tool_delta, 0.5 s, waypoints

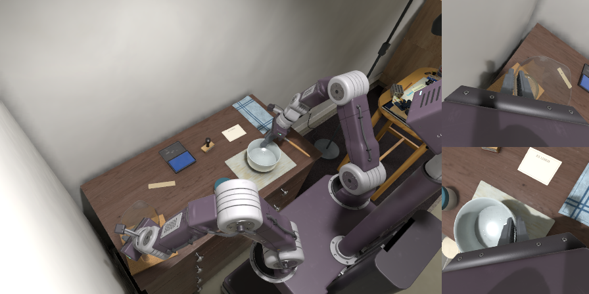R 251 1028 813, -38 92 -3, 19 11 98, 8. L -239 936 345, -50 79 35, 49 -8 87, 11. Camera 1098, 5 79 61, 100 -6 0

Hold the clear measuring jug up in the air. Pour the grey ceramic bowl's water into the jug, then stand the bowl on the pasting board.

R492501517501500501497 L500500499500500500496
